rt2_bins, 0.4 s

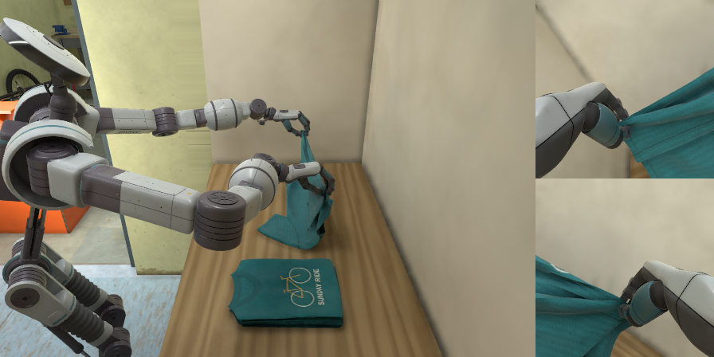R 866 -254 248, 53 -18 -83, 78 -27 56, 2, tips 23 52 151, 29 75 155, 6 73 154. L 1089 291 224, 50 -24 -83, -76 35 -56, 2, tips 25 -52 151, 31 -74 155, 6 -73 154. Base. Camera 163 -1316 994, 36 80 -48, 91 -42 -1

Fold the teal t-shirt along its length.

0 113 135 125 128 128 130 255 128 128 128 128 128 128 128 128 128 121 132 121 128 128 128 255 128 128 128 128 128 128 128 128 128 128 128 128
